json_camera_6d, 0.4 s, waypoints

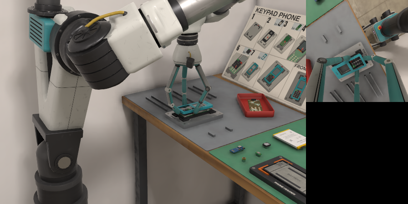R 100 20 1238, 1 92 39, -88 -17 44, 48, tips 0 -31 199, 24 15 198, -29 16 199. Camera 537, -1 -92 -39
{"arm": {"position": [0.100, 0.020, 1.238], "rotation": [-0.470, 0.348, -0.811, -0.882, -0.173, 0.437], "gripper": 0.048, "thumb": [0.000, -0.031, 0.199], "index": [0.024, 0.015, 0.198], "middle": [-0.029, 0.016, 0.199]}}

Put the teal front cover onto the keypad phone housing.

{"arm": {"position": [0.100, 0.028, 1.239], "rotation": [-0.454, 0.362, -0.814, -0.891, -0.168, 0.422], "gripper": 0.034, "thumb": [0.000, -0.016, 0.195], "index": [0.010, 0.007, 0.194], "middle": [-0.009, 0.000, 0.192]}}
